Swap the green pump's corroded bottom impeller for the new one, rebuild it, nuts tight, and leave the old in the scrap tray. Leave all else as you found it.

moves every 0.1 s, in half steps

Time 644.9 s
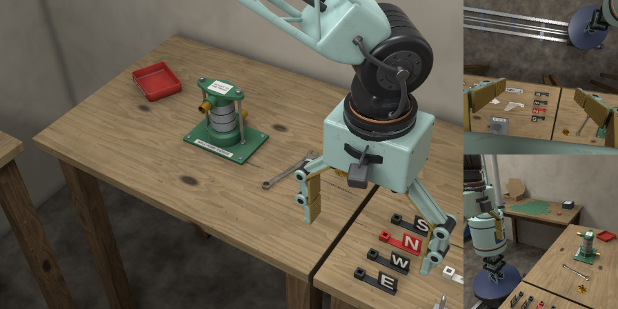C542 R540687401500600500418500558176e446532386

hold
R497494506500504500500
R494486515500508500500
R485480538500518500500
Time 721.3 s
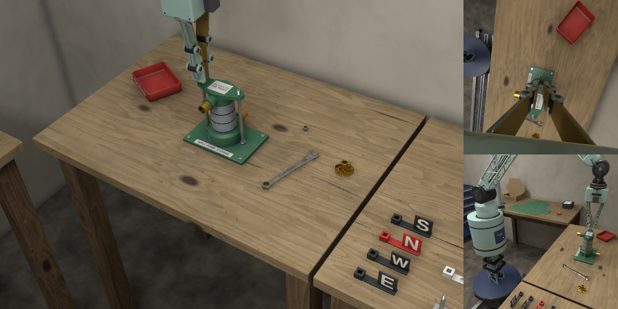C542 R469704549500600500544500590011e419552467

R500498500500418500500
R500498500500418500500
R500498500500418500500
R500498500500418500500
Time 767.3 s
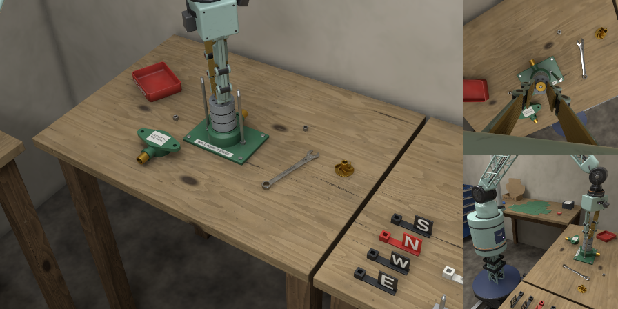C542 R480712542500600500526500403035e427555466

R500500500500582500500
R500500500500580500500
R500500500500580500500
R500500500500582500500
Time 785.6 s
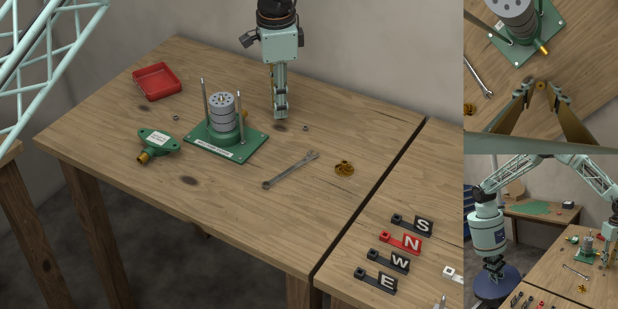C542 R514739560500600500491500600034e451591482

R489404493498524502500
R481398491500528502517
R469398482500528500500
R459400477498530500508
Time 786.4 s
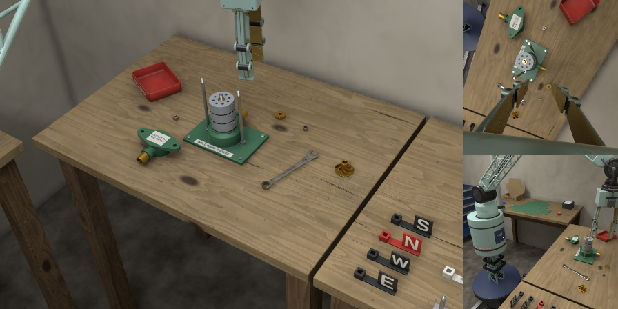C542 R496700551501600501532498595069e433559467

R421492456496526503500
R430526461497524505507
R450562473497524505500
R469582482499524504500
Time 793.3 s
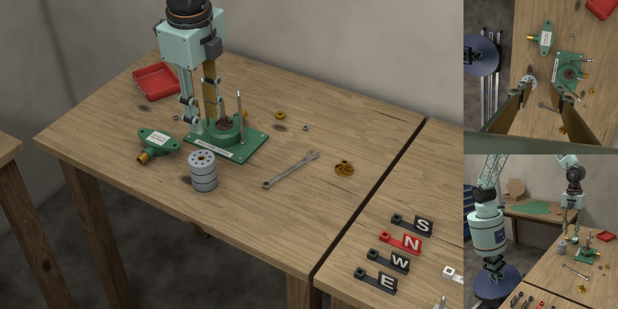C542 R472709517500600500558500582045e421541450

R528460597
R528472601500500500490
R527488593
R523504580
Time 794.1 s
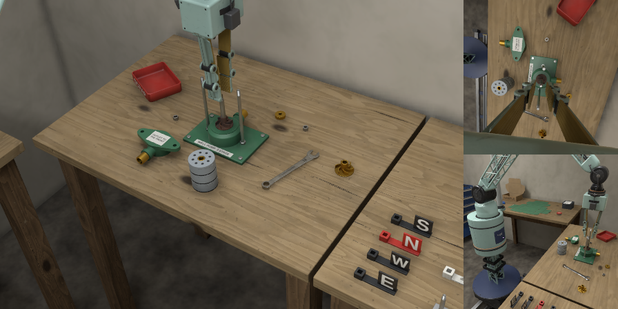C542 R480712542499600499558502582029e427555466

R500562500
R500560500
R500554500
R500548500
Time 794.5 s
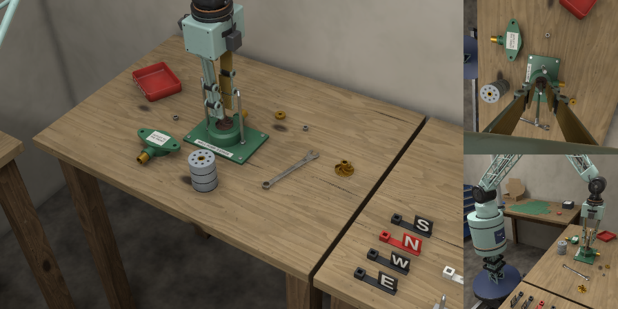C542 R480725542499600499558501582029e430560470

R500536500
R500526500
R500512500
R500504500
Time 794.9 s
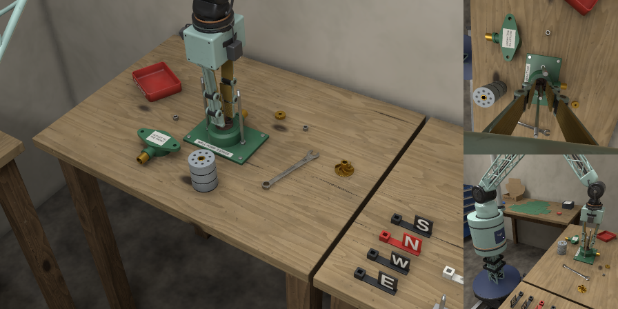C542 R480730542499600500558501582029e431563472

hold
R500500500502500500470
hold
hold
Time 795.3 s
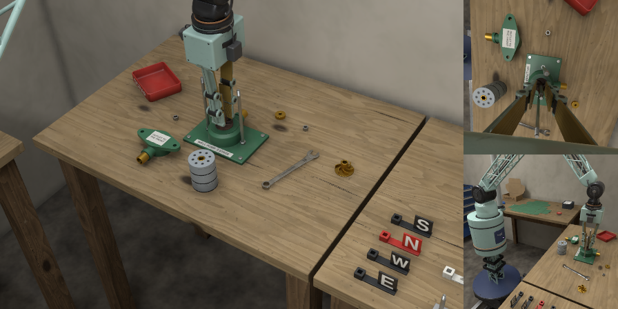C542 R479730542500600500558500582018e431563472

hold
hold
hold
hold
hold
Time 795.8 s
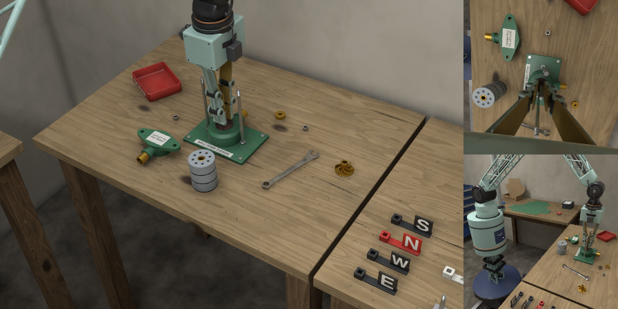C542 R480730542500600500558500582014e431563472

R500486500
R500472500
R500454500
R500446500
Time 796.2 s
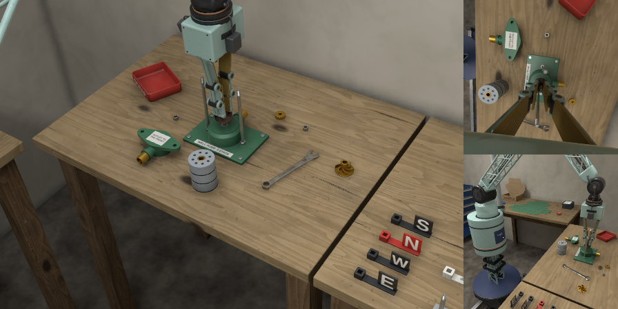C542 R480723542500600501558499582014e430560470

R500440500498500500500
R500440500
R500442500
R498440500
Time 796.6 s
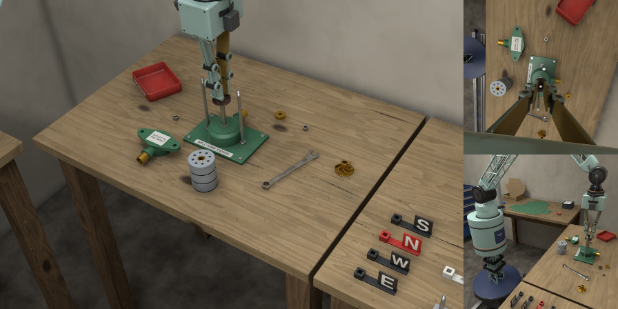C542 R480711542500600500558500582014e426554465

R495436505
R490436516
R471438536
R452448561
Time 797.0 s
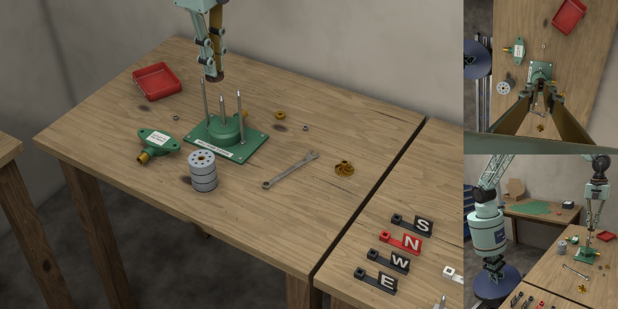C542 R475696547500600500558500582014e422549462

R438466577
R433482584
R431498588
R431508588
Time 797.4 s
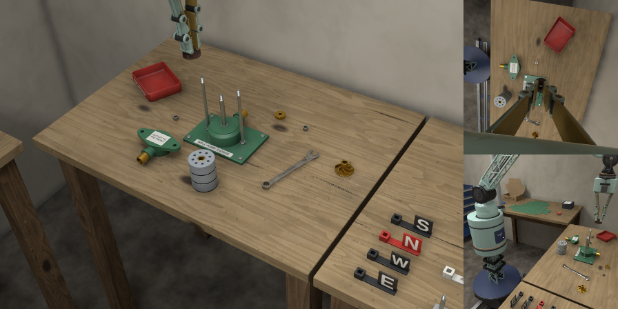C542 R461692566500600499558501582014e414553471

R431518586
R431526584
R435534582
R437542581
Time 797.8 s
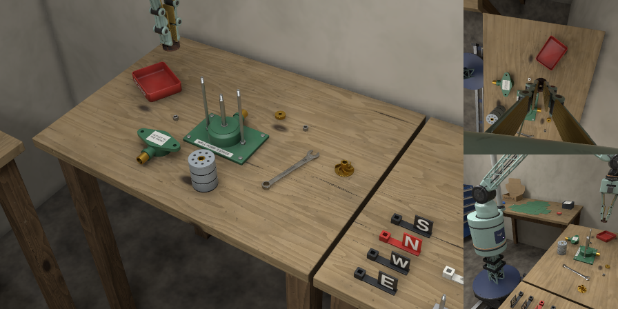C542 R449697581500600498558501582014e408562484

R440554577
R443564572
R450574563
R457584554
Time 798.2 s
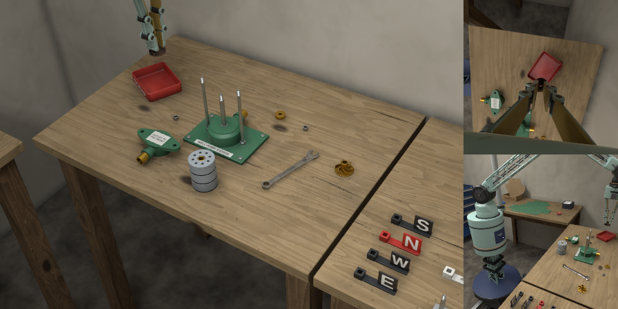C542 R436712598500600498558502582014e403576497

R469590541
R480586527
R489568512
R499542504
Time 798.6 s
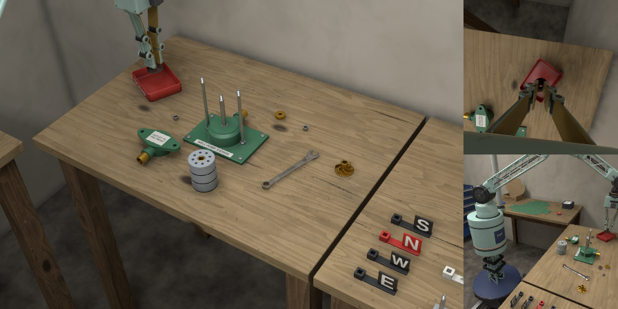C542 R432727604500600499558501582014e402587505

R502520500
hold
hold
hold
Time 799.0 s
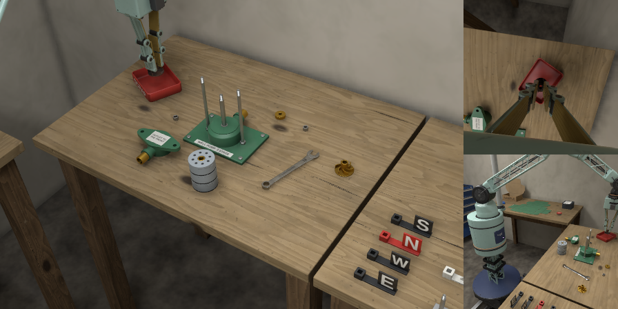C542 R432730604500600500558500582014e402587505

hold
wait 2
R500512500
R498526498
R498540498
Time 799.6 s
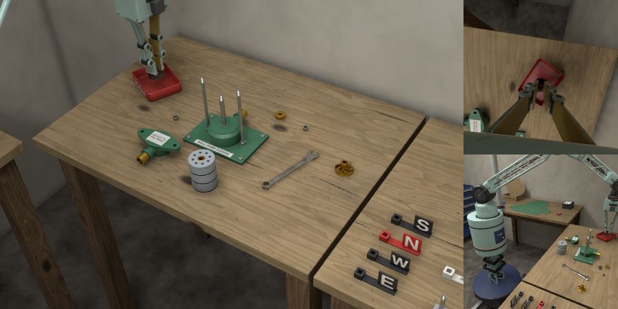C542 R432734604500600500558500582014e402589506

R500542500
R500536500
R500526500
hold
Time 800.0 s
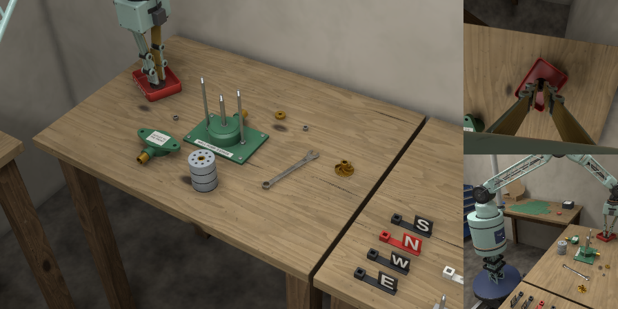C542 R432740604500600500558500582014e403593508

R500502500500500500515
hold
hold
hold
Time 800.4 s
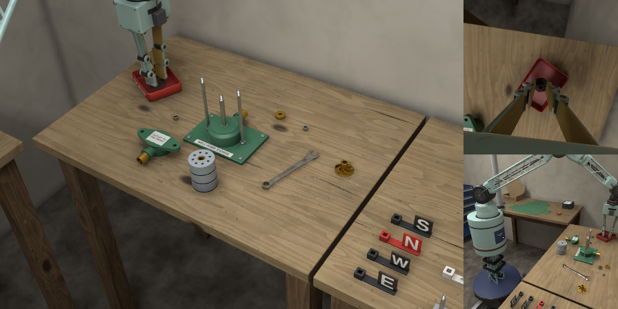C542 R432741604500600500558500582030e403593508

hold
hold
R500488500
R502474500
R505452495500502500500
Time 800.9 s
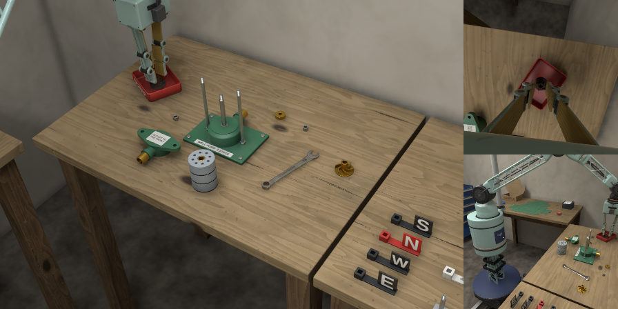C542 R432737603500600500558500582030e403591508

R513436490500504500500
R531428474500506500500
R549430459500508500500
R566440448498510502500
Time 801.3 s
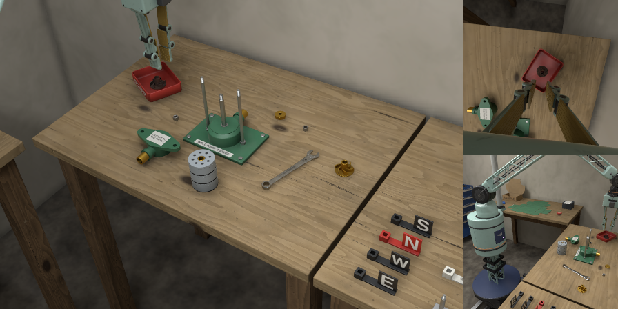C542 R440722597500600501562499579030e405581500

R573450443498510502506
R579462441498508500500
R578468437498508500500
R580472436498510498500
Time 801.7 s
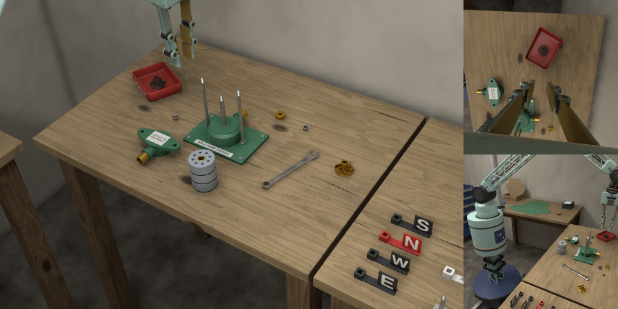C542 R456714583499600501567500574036e413572490

R582478434498510498504
R582480436498510500500
R584486436496510501500
R584486436496508499500
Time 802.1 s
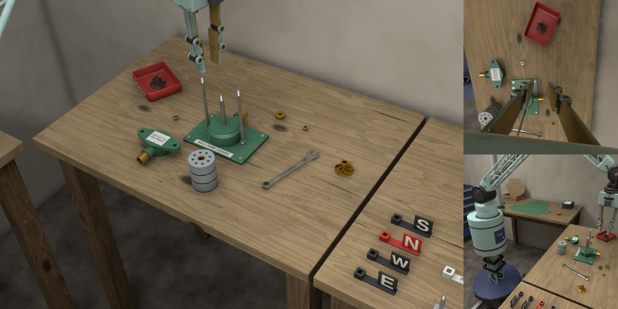C542 R474710569499600501572500569040e423566481

R582488434498508498505
R582494434498510498500
R584496434498510498500
R584498434498508498500
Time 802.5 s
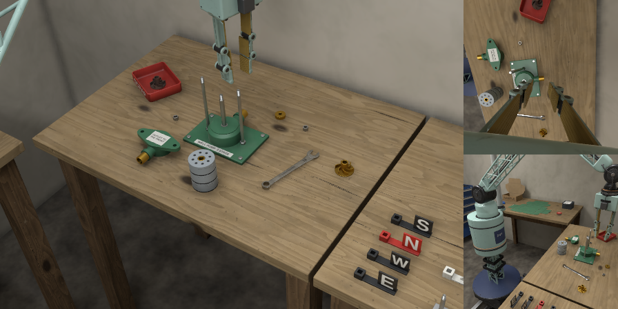C542 R489708556499600501576500564045e432564472

R583498432498508498505
R584502434498510498500
R582506434498510498500
R582508434500510498500
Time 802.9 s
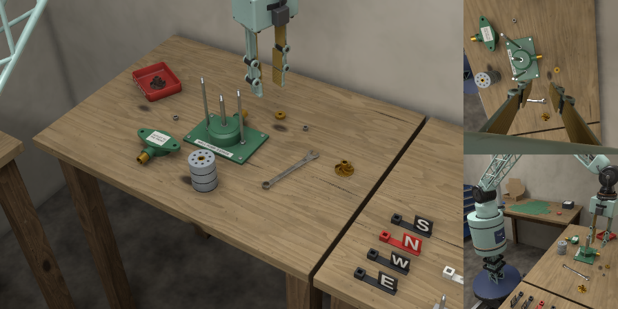C542 R509709540499600501581500558050e442563464

R582512436500508498500
R582514434498508498500
R582518436498510498500
R582524436498510498500
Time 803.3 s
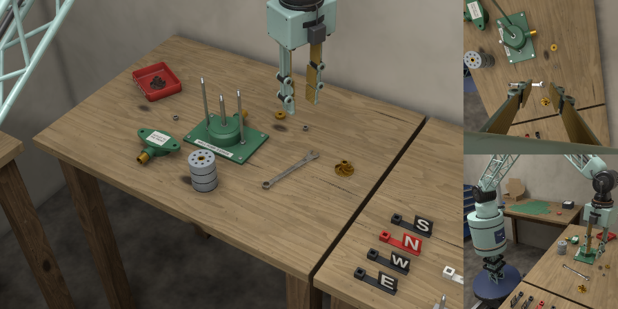C542 R527712525499600501585501553050e452566457

R580530436500510498506
R576538439500510498500
R573544441499508496500
R562556453499508496500
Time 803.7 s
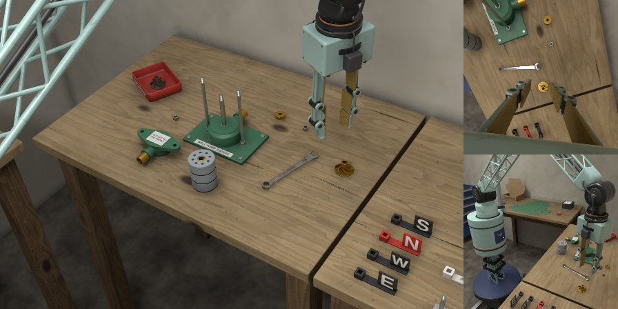C542 R543721512499600501588501547056e464572451

R546560465499508496500
R526552480
R509536493498502498500
R502516500
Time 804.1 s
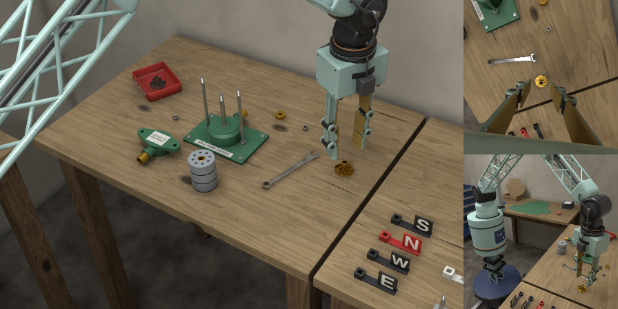C542 R548731508499600500590501544056e470579451

hold
hold
hold
R498500500
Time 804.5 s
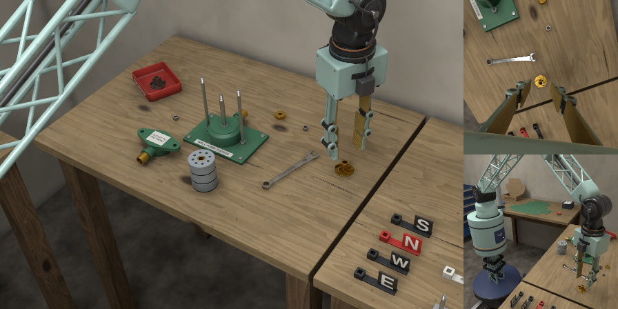C542 R548731508499600500590501544056e470579451

hold
hold
hold
R500508500502502500492
R500516500
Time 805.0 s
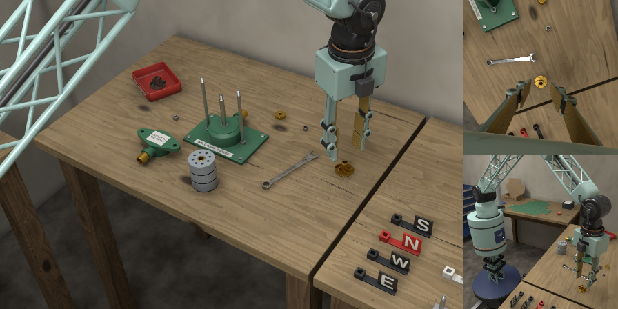C542 R548731508499600500590500543056e470579451

R500524500500504498500
R500526500500506498500
R500530500500504500482
R500532498
